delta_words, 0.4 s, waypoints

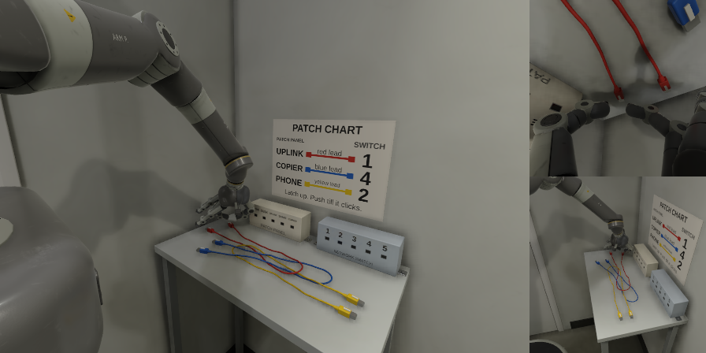R -123 377 884, -13 88 45, -98 -4 -21, 24, tips 0 -24 158, 30 125 157, 0 23 160, -30 125 156. Camera 421, 0 23 97, 100 -1 0

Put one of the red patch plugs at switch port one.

R left 5 down 31 away 1 ccw 8 open 1t500500500i500501499m500500500r500501499
